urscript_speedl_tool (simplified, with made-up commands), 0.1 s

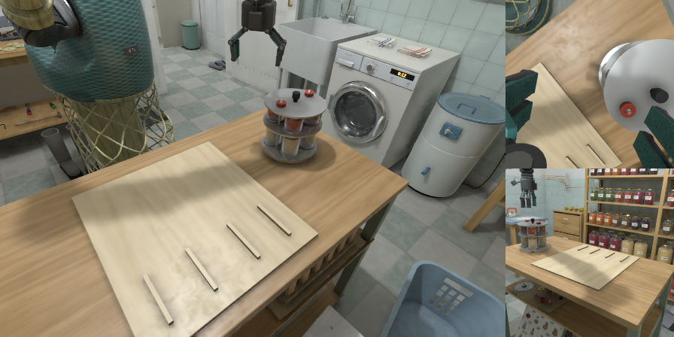R 20 270 783, 0 100 0, 98 0 -21, 112. Base. Camera 565, 2 65 76, 100 -3 0

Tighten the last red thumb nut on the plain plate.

halt
